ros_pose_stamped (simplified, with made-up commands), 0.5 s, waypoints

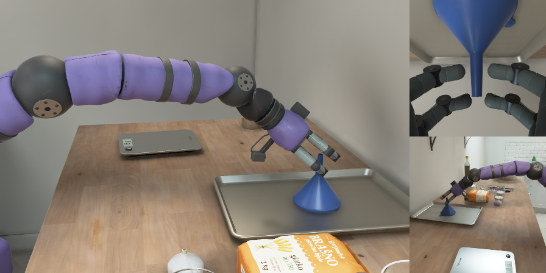R 647 595 94, 54 54 -64, -71 70 0, 22, tips 18 -20 131, 18 18 131, -18 15 130, -18 -15 130. Camera 962 -245 441, -56 76 -32, 80 59 0
pose: {position: {x: 0.6471, y: 0.5955, z: 0.0936}, orientation: {x: -0.350, y: 0.836, z: 0.162, w: 0.390}}
gripper: {position: 0.0218}
thumb: {thumb_x: 0.0184, thumb_y: -0.0198, thumb_z: 0.1309}
index: {index_x: 0.0184, index_y: 0.0180, index_z: 0.1310}
middle: {middle_x: -0.0184, middle_y: 0.0149, middle_z: 0.1299}
ring: {ring_x: -0.0184, ring_y: -0.0149, ring_z: 0.1299}

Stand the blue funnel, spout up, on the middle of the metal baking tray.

pose: {position: {x: 0.6448, y: 0.5932, z: 0.0984}, orientation: {x: -0.350, y: 0.836, z: 0.162, w: 0.390}}
gripper: {position: 0.0318}
thumb: {thumb_x: 0.0184, thumb_y: -0.0264, thumb_z: 0.1310}
index: {index_x: 0.0184, index_y: 0.0263, index_z: 0.1305}
middle: {middle_x: -0.0184, middle_y: 0.0261, middle_z: 0.1306}
ring: {ring_x: -0.0184, ring_y: -0.0262, ring_z: 0.1304}
